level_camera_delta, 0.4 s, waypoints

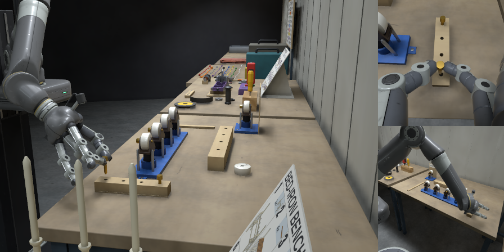R -235 351 985, 75 64 -14, -19 1 -98, 8, tips 0 -18 175, 30 108 171, 0 13 177, -30 113 166. Base. Camera 443, 0 26 97, 100 1 0

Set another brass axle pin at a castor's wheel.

R512466565544532494492t500519492i500501499m500470485r500487508 B500500500
